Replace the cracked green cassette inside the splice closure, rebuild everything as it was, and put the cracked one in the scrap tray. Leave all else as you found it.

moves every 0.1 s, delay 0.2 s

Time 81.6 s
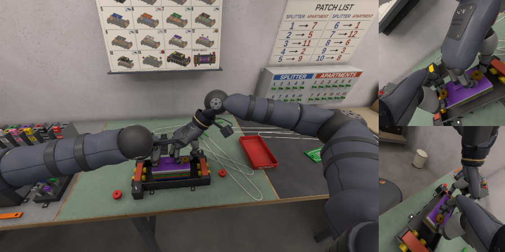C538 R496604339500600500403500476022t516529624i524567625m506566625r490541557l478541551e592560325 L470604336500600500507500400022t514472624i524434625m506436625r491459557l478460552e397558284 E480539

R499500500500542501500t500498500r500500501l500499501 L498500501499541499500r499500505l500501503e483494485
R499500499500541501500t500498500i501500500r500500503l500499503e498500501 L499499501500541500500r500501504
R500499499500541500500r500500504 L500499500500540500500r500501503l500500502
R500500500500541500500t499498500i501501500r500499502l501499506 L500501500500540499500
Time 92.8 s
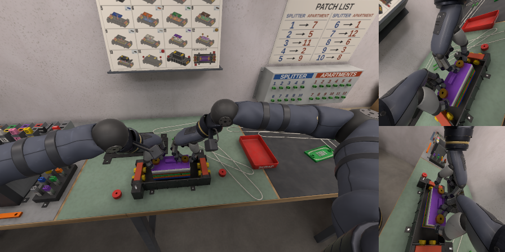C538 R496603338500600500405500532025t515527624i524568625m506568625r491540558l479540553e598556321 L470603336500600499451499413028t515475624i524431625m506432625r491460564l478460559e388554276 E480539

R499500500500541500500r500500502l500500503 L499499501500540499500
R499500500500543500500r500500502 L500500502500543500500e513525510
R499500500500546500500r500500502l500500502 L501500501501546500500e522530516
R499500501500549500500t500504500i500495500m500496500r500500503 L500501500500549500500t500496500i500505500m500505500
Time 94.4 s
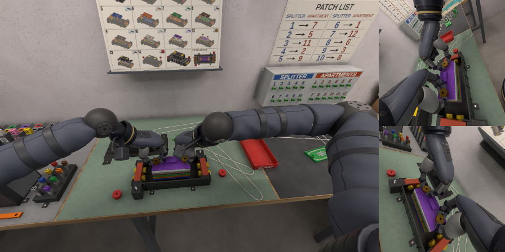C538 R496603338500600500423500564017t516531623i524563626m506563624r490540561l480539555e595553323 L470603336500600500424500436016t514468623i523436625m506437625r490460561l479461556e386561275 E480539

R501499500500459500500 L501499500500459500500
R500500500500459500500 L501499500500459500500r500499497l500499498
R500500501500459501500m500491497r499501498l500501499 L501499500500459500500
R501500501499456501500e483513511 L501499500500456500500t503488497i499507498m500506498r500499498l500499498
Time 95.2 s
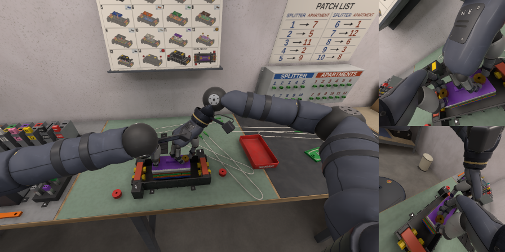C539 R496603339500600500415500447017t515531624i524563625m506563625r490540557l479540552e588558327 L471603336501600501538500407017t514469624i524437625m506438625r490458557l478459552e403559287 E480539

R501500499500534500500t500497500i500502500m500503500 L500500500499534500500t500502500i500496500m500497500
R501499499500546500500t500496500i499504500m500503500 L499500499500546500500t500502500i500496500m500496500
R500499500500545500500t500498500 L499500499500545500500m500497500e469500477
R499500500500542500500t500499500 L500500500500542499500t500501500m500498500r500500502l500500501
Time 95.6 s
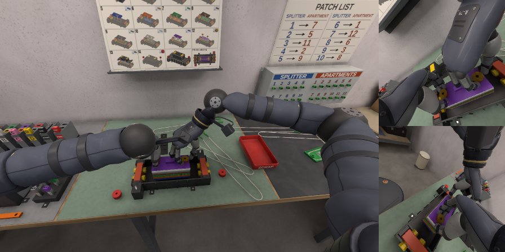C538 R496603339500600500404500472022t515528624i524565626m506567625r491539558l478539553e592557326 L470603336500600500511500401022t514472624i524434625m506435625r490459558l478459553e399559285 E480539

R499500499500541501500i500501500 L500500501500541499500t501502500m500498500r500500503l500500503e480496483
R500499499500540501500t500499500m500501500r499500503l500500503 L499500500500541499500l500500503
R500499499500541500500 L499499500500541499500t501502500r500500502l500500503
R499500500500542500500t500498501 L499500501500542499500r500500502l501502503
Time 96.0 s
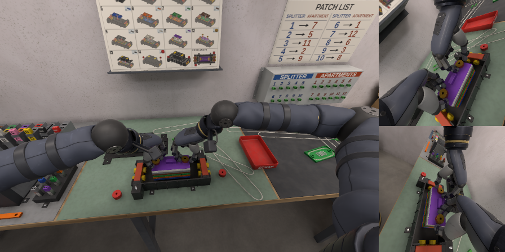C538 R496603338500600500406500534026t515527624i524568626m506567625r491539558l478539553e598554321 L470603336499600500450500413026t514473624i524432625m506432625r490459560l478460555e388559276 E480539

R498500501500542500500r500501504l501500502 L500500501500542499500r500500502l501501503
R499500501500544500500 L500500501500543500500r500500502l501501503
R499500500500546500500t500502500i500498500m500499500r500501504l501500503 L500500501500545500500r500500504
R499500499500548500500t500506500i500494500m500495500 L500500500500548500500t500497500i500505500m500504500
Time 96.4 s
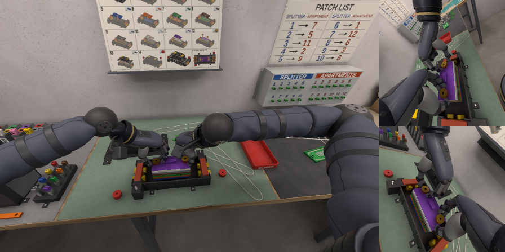C538 R496603338500600500452500588029t515525625i524569626m506568625r490540564l479539557e589555327 L470603336500600500406500467028t515474624i524432625m506431625r490459563l479461559e389562277 E480539

R499500499499550500500t500506500l500500502e446490519 L500500500500551500500e534502524
R499500500500539499500t500506500i500494500m500495500e458480513 L501500500500540499500m500504500
R500499500500520498500t500502499i500498499m500500499 L501499500501520500500t500497501m500504500
R501499499500493499500t502510497i499496498m500497498r500500499l500500499 L500499500501492501500i499500500m500504500
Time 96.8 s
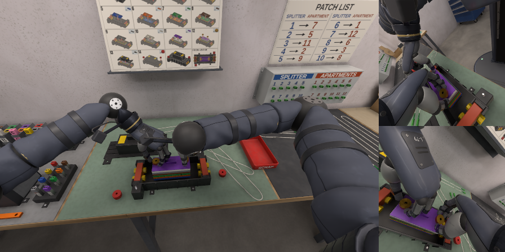C539 R495603338499600500517500599020t514529625i524563626m506564625r490540566l479539559e569552334 L470603336501600499406501534022t515472624i524436625m506435625r490460566l479461560e402564286 E480539

R501500500500466500500t503516494i499494497m500494497r500500497l500500497 L499500500500466501500t500497500e473497483
R501500500500453500500t502519494i498491497m500493497l501500497 L499501499500453500500t501497499i499503499m500501499
R501499500500451500500m500494498r500500497 L499500499500450500500t502490497i500507498m500505498r500500498l500500498
R500499500500452500500i498490497r500500497l501501498e546498478 L500500499500452499500t503484494i499510497m500508496r500500497l501500497
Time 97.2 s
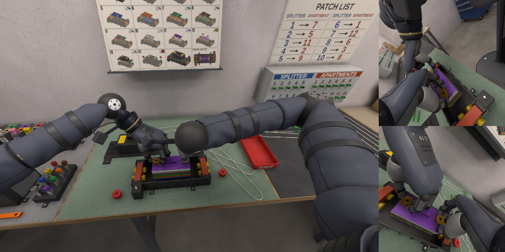C538 R495603338500600500489500599017t516531624i524563625m506562624r490540564l479539558e574551333 L470603337500600500400500507020t514470625i523435626m506437626r490460566l479461560e398564283 E480539

R500499500500455500500t500516495l501500498 L500500499501456499500t502483494m500509496
R500499500500458501500r500500497l500500498 L500499499501459500500m500509497r500500497l501499497
R501499500500460501500r500500497l500500498 L500499499500460500500r500500497e499491499
R501499500500460501500 L501499499500460500500l500500498
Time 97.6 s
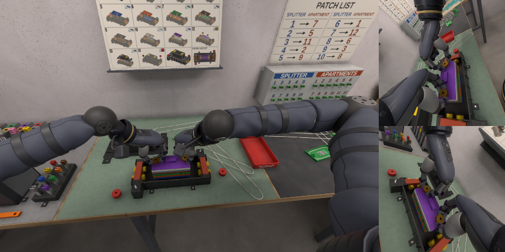C538 R496602338501600500428501570016t516532624i523564625m506562624r490540561l479540555e593549325 L470602336500600500419500441017t514469623i524437625m506437625r490460563l479461557e387558275 E480539

R500500500500461501500i499489497r500501497l500501498 L501500499500460499500r500500497l500500498
R500499500500461500500 L501499500500461500500
R500499500500461500500 L501499500500461500500t503483495m499509496r500500497l500499498
R500500500500458500500t500514496i499490497m500494498r499501499l500501499e484516510 L501500500500458500500
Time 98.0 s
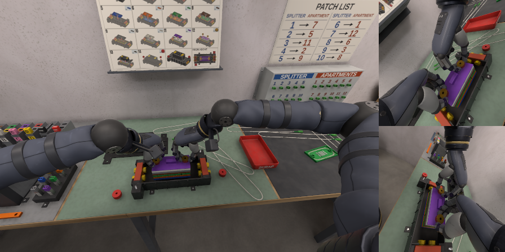C538 R496603339500600500402500517016t516532624i524564625m506563624r490541558l479540553e598551321 L470603336501600500466500406017t514469624i524437625m507437625r491460560l479460554e388557276 E480539

R500500500500452500500t500516495i498489497 L501500500500453500500e535495525
R500500500500458500500t500509498i499494499m500497499r500501500 L501499500500458501500t501490498i499505499m500505499
R501500500500476501500t501501500i499500500m500499500r501499500l500499501 L501499500499476501500t500499500i500501500m501500500r500500501l500500501
R501500499500491500500t501499500i500502500m500501500 L500500500499491500500t500501500i500498500m500498500
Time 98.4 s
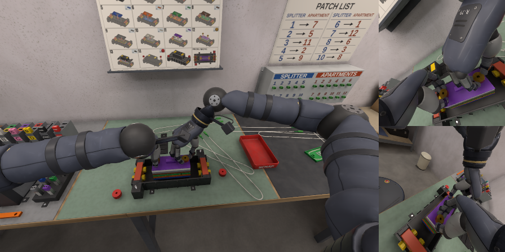C538 R496602339500600500411500454016t515532624i524563625m506563625r490542557l478541551e591556326 L470602336501600501530500405017t514470624i524438625m506438625r491460558l479459553e399556285 E480539

Rt500498500i500503500m500502500 L500500499t501502500i500497500m500497500
Rt500497500i500503500m500504500 Lt501503500i500496500m500496500
Rt500497500i500503500 Li500497500
Rm500503500 Lm500497500r500500502l500501501
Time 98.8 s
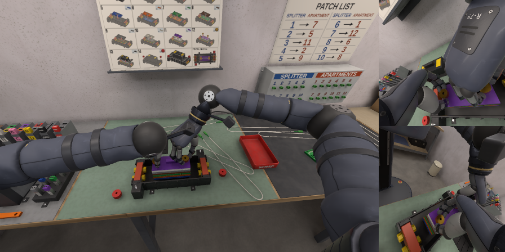C538 R496602339500600500419500442022t515529624i524567626m506566625r491541557l478540552e587557328 L470602336501600500543500410023t514473624i524435625m506435625r491460559l478459554e404556288 E480539

Rt500498500m500501500r500499502l501500502 L500500500i500498500l501502503
R499499500500510500500t500498500r499501505l501499504 L500500500500510500500
R500499500500531500500 L500500500500531500500m500499500r500500502l501501503
R501500499500545500500r499500503l500500502 L499500499500544500500t501501500i500499500l500500502
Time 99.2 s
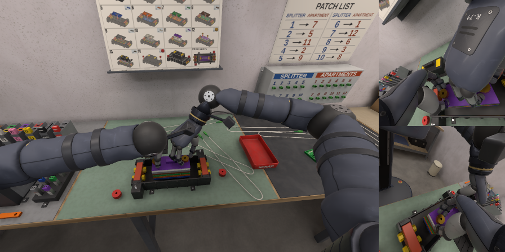C538 R496602339500600500418500443027t515527624i524569626m506568625r491540558l479540553e587557328 L471602336500600500541500409027t514474624i524433625m506432625r491460561l479461555e404555288 E480539

R500499498500545500500r500500502l500500501 L499499498500545500500r499500502e469500477
R499499499500541501500l500500502 L499499499500542500500r499500502l500500502
R499500500500540501500r500500502 L499500501500541499500e480494483
R500501500500541500500m500501500r500500502 L499501501500541499500r500500502
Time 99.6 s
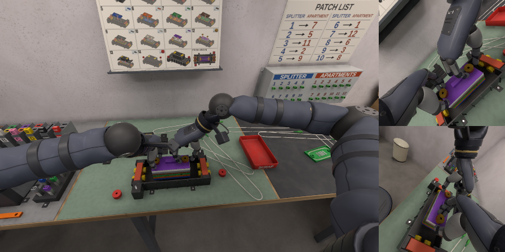C538 R496603339500600500400500501028t515525624i524569626m506568625r490541562l479539556e596555323 L470603336499600499482499402029t515475624i524431625m506431625r490460563l479461558e393557280 E480539

R500499500500541500500r500500502l500500501 L499499501501541499500r500500502
R499499500500541500500r500500502l500500501 L499499500501540499500
R499499500500541500500 L499500501500540499500
R499500500500542500500l501500501 L500500501500542500500
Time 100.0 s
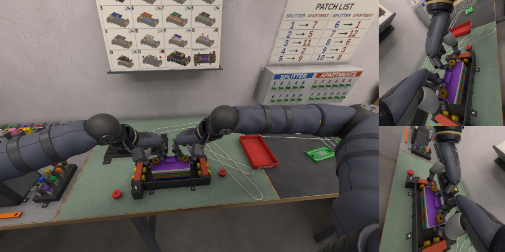C538 R496603338500600500419500558028t515525624i524569626m506569625r490541565l478539558e597553322 L470603336500600500428500430029t515475624i524431625m506431625r490460565l479462559e386556275 E480539

R499500501500545500500 L500500501500545500500
R499500500500547500500t500505500i500494500m500496500 L500500501500547500500t500495500i500504500m500505500
R499501500499550499500 L500500500500550500500
R499501500499544499500t500505500i500493499m500496500 L501500500500545499500i500504500m500505500
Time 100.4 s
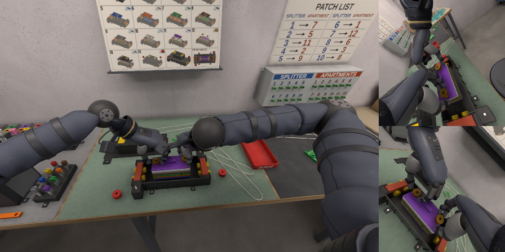C538 R495602338499600500471500596028t515525624i524569626m506569625r490541566l479539559e586554329 L470603336500600500401500488029t515475624i524431625m506431625r490460566l479462559e391561278 E480539

R500500500500526499500t500504500i500498499m500496500e472491508 L501500500500526500500t500496500i500505500m500500499e520501512
R501500499500502499500t501501499i500498499m500500501 L500500499501501501500t500496500m500499500
R501499499500474499500t502509498i499495499m500498499r500500499l500500499 L499499499501473501500t500495498i500502499m500503499l500499500
R501500500500455500500t502515495i498492498m500495497r500500497l500500497e546497485 L499500499500455500500t501488496i499504498m500507498r500500497l500499498e466497477
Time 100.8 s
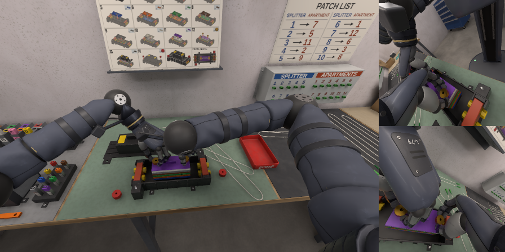C539 R495602338499600500520500598020t514529625i524563625m506564625r490541566l479539559e568553335 L470602336500600500407501537020t515471625i524436625m506435625r490460566l479462559e403563286 E480539

R501500500500450500500t501517495i498489497m500493497 L500500499500451500500t502484494i498507497m500510496l501500497
R501500499500452500500t500517495r500500497 L500499500500452500500i498508498r500500497l501500497
R501500500500455500500t500516495i498489497r500500497l501501498 L500499500501455499500r500500497l501499497
R501500500500457501500l501501498e530499481 L500499499501458499500m499509497r500500497l501499498
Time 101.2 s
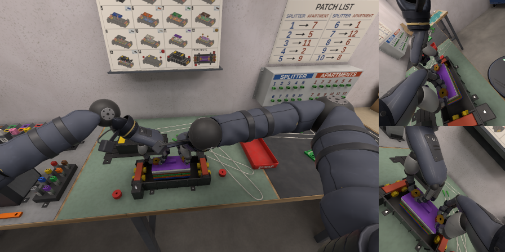C538 R495603338500600500459500591016t516532624i524563626m506563624r490541563l479539557e584552330 L470603336499600499403499475017t515468623i524436625m507436625r490460563l479461557e392562279 E480539

R501500500500459501500r500500497l501501498 L500499500500459500500l500500498e496490497
R501500500500459501500t500515495r500500497l500500498 L501499500500459500500r500499497l500500498
R501500501500459500500 L501499500500459500500
R501500501500459500500t499515495r500501497l500500498 L500499500500459500500
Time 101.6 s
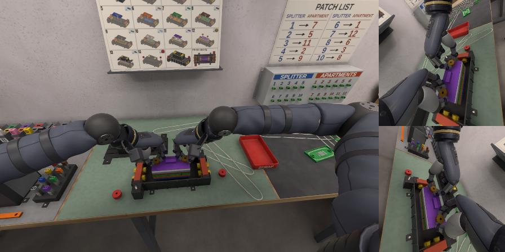C538 R496603338500600500413500549016t516532624i524564626m506563625r490541560l479540554e597552322 L470603336500600500437500422016t516468623i524437625m506436625r490460560l479460554e386557275 E480539

R500500501499459501500 L500499501500459500500r500499498l500499498
R500500501499457500500e485518510 L501500501500457500500
R501500501500452500500r499501499l500501499 L501500501500453500500e532495524
R500500501500456500500t500509497i499493498m500496498r500501499 L500499501500457500500t501491497i499504498m500505498
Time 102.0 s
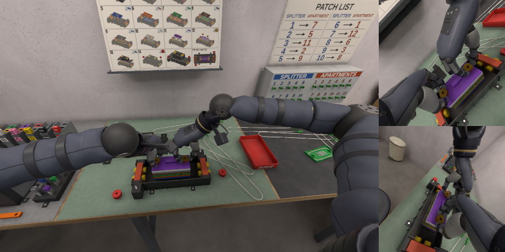C538 R496602339500600500402500481016t515532624i524564626m506563625r490542557l479540552e594556324 L470603336500600500502500400016t516468623i524437625m506437625r490459557l478459552e395556282 E480539

R500500500499474500500t500501500i500499500m500499500r500500501l500500501 L500499500500474500500t500498500i500501500m500501500r500500501l500500501
R500500500499499500500t500499500i500501500m500501500r500499501l500499501 L500499500499498500500t500501500i500498500m500498500
R501500500500526500500t500498500i500503500m500502500 L500499500499526500500t501501500i500496501m500497500
R501500499500544500500t500497500i500503500m500504500 L499500499500544500500t501502500i500495500m500496500
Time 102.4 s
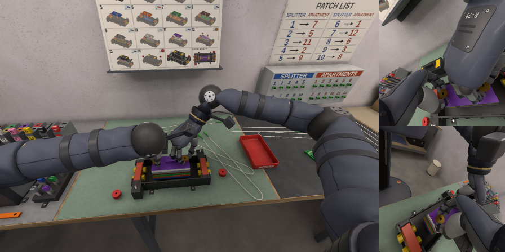C539 R496602338500600500417500444018t515531624i524564626m506564625r490542557l478541552e587558328 L470602336501600501541500409018t515470624i524437625m506437625r490459557l478459552e403555287 E480539

R500499499500546500500t501496500i499503500 L499500499500547500500e467499476
R499499499500544500500m500503500 L499500499500544500500
R499500499500542500500m500501500 L499501500500542500500t499501500m500499500r500500502l500500502e480495483
R500500499500541501500t500498500i500501499r500500503l501499502 L500501500500542499500t499502500r500501504
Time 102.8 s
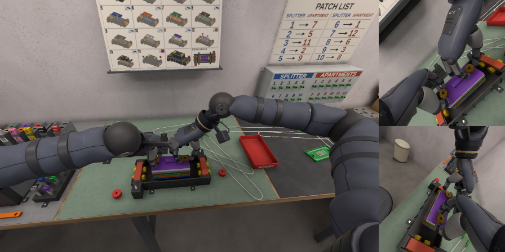C538 R496602339500600500400500500025t515528624i524568626m506568625r490541558l478540553e596557323 L470602336500600500482500402025t516472624i524432625m506433625r490459558l478459552e393555280 E480539

R500499500500541501500r500499504l501499504 L500499501500541499500m500499500l501502503
R499500500500541500500l500499503e488506509 L499500500500541499500t499502500i500499500l501502503
R498500500500541500500l500500502 L499500501500541499500r500500502l500500503
R499500500500542500500r500500502l500500502 L500500501500542499500r500500502l500500503
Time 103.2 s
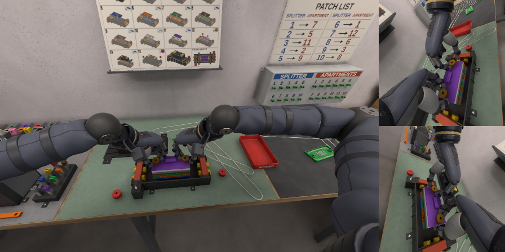C538 R496602338500600500419500559028t515526624i523569625m506569625r490540561l479539555e598555322 L470602336499600500428499430027t516474624i524432625m506432625r490460562l478460555e386555275 E480539

R499500501500544500500i500499500e462500520 L501500501500544499500r500500502e518522514
R499500501500547499500t500504500i500496500m500495500r500500504l501500503 L500500500501547500500t500496500i500504500m501505500r500500503l501501502
R499500500499550499500e447493521 L500501500501550500500
R499500499500544499500i500496500m500495500e452484516 L500500501500544500500i500504500
